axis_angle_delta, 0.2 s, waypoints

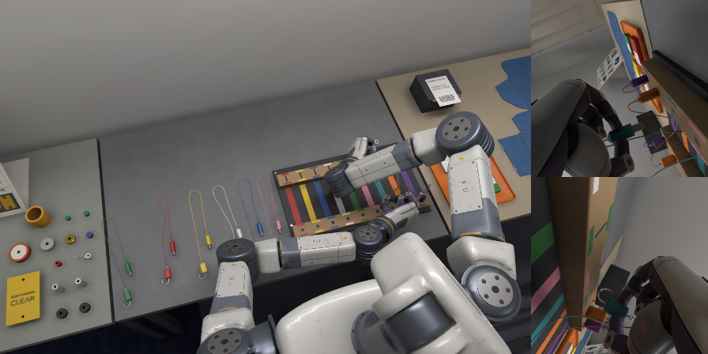R 545 -316 874, -4 -92 -39, 100 -2 -5, 4, tips 18 33 106, 18 60 108, 7 45 62, -10 43 56, -22 42 51. L 393 -305 902, 88 -33 -34, 35 94 -3, 2, tips 18 -33 107, 18 -57 108, 7 -44 66, -10 -42 59, -21 -40 54. Base. Camera 37 179 1936, 44 -12 -89, -26 -97 0

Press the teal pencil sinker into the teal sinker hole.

right position: 0.0 0.0 -0.4; rotation: 0.06 0.95 0.30 3.3; gripper: 0.1; thumb: 0.0 0.5 -0.2; index: 0.1 -0.7 -0.4; middle: 0.0 -0.1 0.1; ring: 0.0 -0.1 0.0; little: 0.0 0.0 0.0
left position: 0.0 -0.1 -2.3; rotation: 0.91 -0.41 -0.06 0.9; gripper: 0.1; thumb: 0.0 -0.4 -0.2; index: 0.0 0.3 -0.2; middle: 0.0 0.0 -0.1; ring: 0.0 0.0 0.0; little: 0.0 0.0 -0.1
base: 0.0 0.0 0.0
